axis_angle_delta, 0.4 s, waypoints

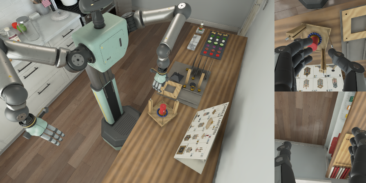R 202 -592 423, 1 0 -100, 91 41 1, 126, tips 0 -75 145, 23 74 147, 0 74 147, -23 74 147. L 422 111 258, 0 -3 -100, 12 99 -3, 34, tips 0 27 145, 23 -25 146, 0 -25 147, -23 -25 147. Base. Camera 792 -538 1188, -41 45 -80, 78 62 -6

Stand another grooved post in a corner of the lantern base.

right position: 0.0 -0.1 -0.1; middle: 0.0 0.0 0.0; ring: 0.0 0.0 0.0
left position: 2.7 14.3 -1.8; rotation: 0.13 -0.02 0.99 6.9; thumb: 0.0 0.0 0.0; index: 0.0 -0.1 0.0; middle: 0.0 0.0 0.0; ring: 0.0 0.0 0.0
base: 0.0 0.0 0.0
